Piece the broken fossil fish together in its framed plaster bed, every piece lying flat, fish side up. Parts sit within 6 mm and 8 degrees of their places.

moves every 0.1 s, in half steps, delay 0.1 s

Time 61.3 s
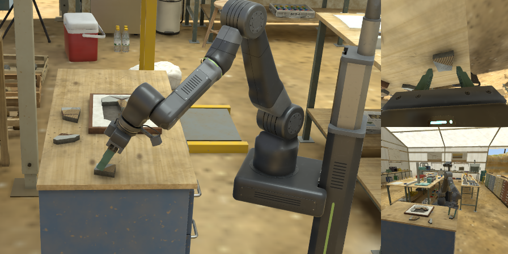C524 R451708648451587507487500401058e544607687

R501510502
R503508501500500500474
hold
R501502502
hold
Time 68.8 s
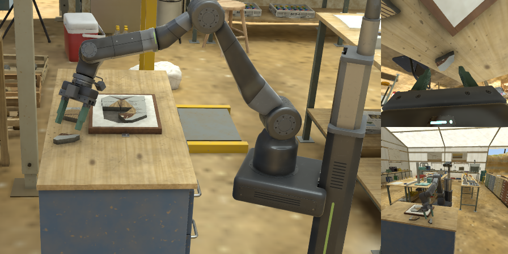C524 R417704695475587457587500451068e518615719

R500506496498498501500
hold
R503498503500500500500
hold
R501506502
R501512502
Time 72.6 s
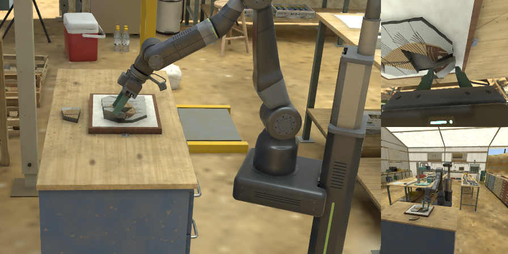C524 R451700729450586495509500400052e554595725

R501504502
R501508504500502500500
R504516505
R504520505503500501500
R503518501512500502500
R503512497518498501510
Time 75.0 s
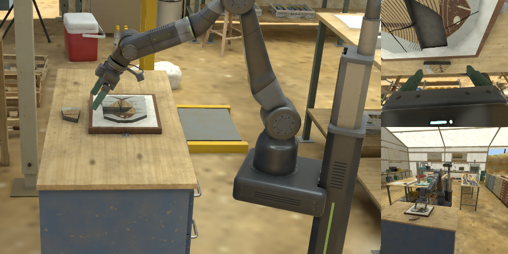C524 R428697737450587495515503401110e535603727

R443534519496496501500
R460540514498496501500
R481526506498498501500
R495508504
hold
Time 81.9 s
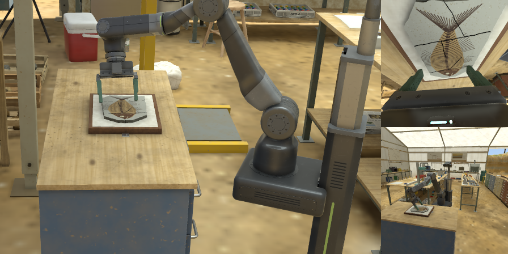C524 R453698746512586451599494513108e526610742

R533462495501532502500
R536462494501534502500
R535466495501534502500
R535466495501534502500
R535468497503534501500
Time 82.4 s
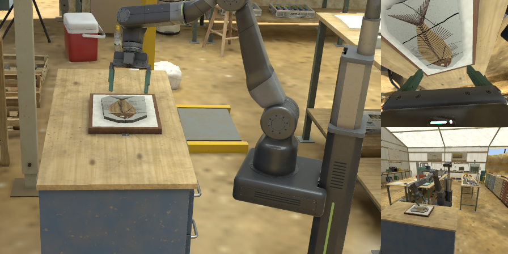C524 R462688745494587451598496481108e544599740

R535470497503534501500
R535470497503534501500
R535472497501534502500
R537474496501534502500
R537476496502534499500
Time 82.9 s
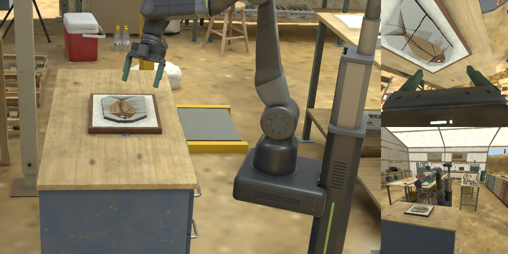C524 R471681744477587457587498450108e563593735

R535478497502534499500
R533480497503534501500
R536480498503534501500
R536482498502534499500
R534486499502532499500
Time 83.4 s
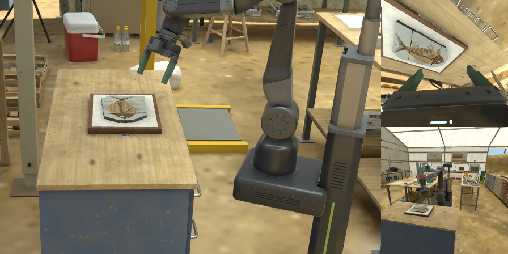C524 R481676744465588468566499425108e582590730

R527496498502526499500
R519504499502518499500
R509504501
hold
R500500500500500500500
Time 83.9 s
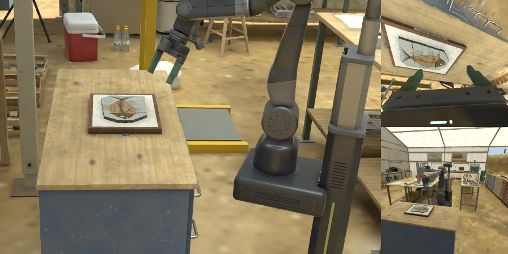C524 R485675743461588474555500416108e589590728

hold
hold
hold
hold
hold
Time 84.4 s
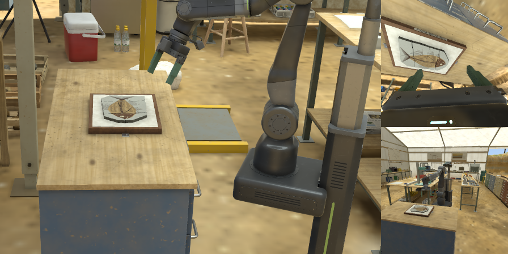C524 R485675743461588474555500416108e589590728

hold
hold
hold
hold
hold
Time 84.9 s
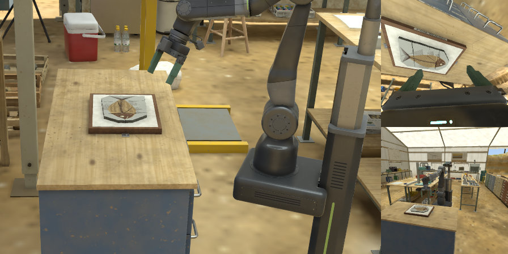C524 R485675743461588474555500416108e589590728

done
